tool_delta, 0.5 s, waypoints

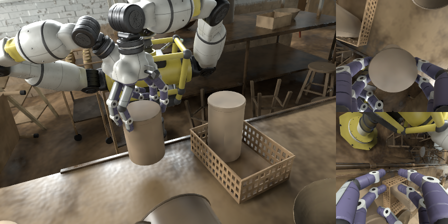R -120 449 969, 55 80 26, 72 -61 35, 39, tips 29 -33 235, 29 32 234, -29 32 234, -29 -32 235. L -135 465 772, 0 100 0, -70 0 -71, 129, tips 30 80 235, 29 -75 235, -29 -74 235, -29 83 235. Camera 745, -4 52 85, 100 8 0

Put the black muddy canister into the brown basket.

R494499503500500500501t500501500i500501500m500501500r500500500 L582467419501500503486t500481500i500532497m500532497r500465499
